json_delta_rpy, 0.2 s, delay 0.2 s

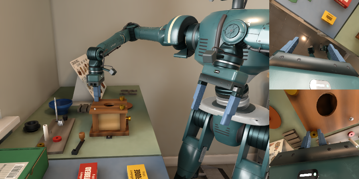R 330 -478 129, 0 -1 -100, 75 66 0, 24. L 351 92 232, 30 -11 -95, -34 -94 0, 102. Base. Camera 845 333 444, -66 -70 -28, -73 68 0

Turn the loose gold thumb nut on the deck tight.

{"right": {"position": {"x": 0.3, "y": 0.0, "z": 0.0}, "rotation": {"roll": 0.1, "pitch": -0.2, "yaw": -22.9}, "grip": 0.13}}
